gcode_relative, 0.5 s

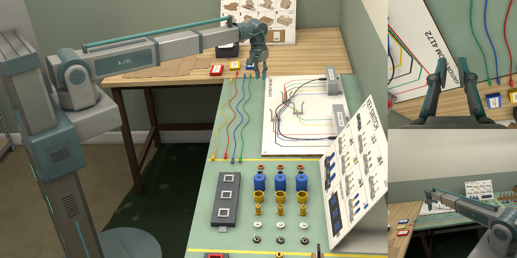R 844 -33 96, 8 5 -100, -50 87 0, 19. Base. Camera -263 -1523 1005, 38 76 -53, 85 -51 -12

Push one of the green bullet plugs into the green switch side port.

G91 G1 X41.8 Y111.2 Z-13.7 A0.7 B-1.1 C13.8 S18.8
